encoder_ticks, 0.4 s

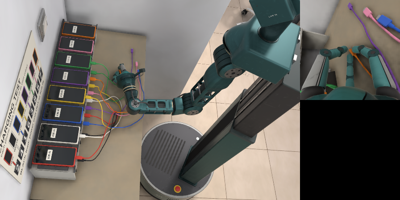R joints -30 1 92 -97 -78 -91, 498 -23 19, 56 -63 -54, -36 40 -84, 15, tips 0 -16 153, 13 8 152, -14 8 152. Torso joints 663. Base. Camera 205 733 1228, 7 -49 -87, -89 -41 17
1709,2057,3090,943,1161,1017,15,0,-16,153,13,8,152,-14,8,152,663,0,0,2048

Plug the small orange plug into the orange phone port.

1700,2042,3109,944,1171,1015,16,0,-16,153,14,8,153,-14,8,152,663,0,0,2048
